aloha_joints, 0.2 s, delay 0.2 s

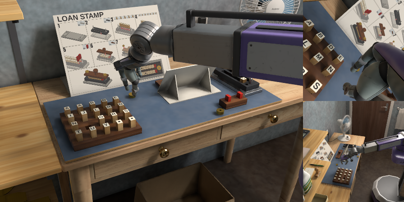R joints -33 83 129 -24 -53 28, 672 337 104, 2 -13 -99, 98 19 0, 11, tips 15 27 122, 15 68 123, 6 36 87, -8 31 78, -18 32 70. Torso joints 635. Base. Camera -160 612 566, 80 -33 -50, -38 -93 1
[-0.569, 1.457, 0.129, -0.414, -0.919, 0.491, 0.11, 0.015, 0.027, 0.122, 0.015, 0.068, 0.123, 0.006, 0.036, 0.087, -0.008, 0.031, 0.078, -0.018, 0.032, 0.070, 0.635, 0.000, 0.000, 0.000]

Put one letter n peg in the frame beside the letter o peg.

[-0.637, 1.423, 0.158, -0.528, -0.976, 0.725, 0.11, 0.015, 0.026, 0.122, 0.016, 0.069, 0.123, 0.006, 0.036, 0.087, -0.008, 0.031, 0.078, -0.018, 0.032, 0.071, 0.635, 0.000, 0.000, 0.000]
